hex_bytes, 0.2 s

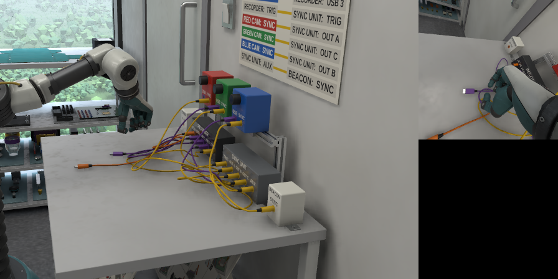R -214 427 1316, -14 99 -9, 40 13 91, 7, tips 18 31 106, 18 63 108, 6 43 74, -10 40 66, -22 39 60. Base. Camera 494, 1 31 95, 100 -3 0

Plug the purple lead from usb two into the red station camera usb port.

84E7D990C7C47FB60EEDA800800800800800800800800800800800800800800800800800800
